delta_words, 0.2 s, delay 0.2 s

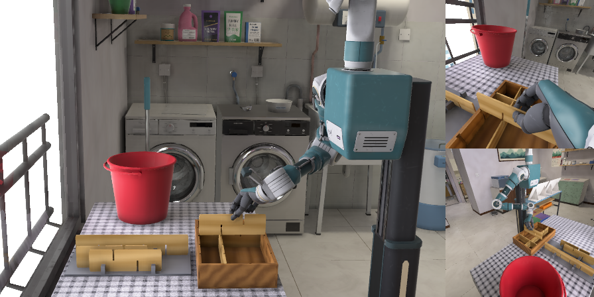R 51 629 1748, -53 85 1, -15 -11 98, 0, tips 17 42 122, 21 56 124, 4 55 122, -10 38 59, -21 37 55. Base. Camera 1502, 1 23 97, 100 -2 0

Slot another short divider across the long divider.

R down 12 away 1t502517492i499491497m500493497r500500500l501500500 B500500500
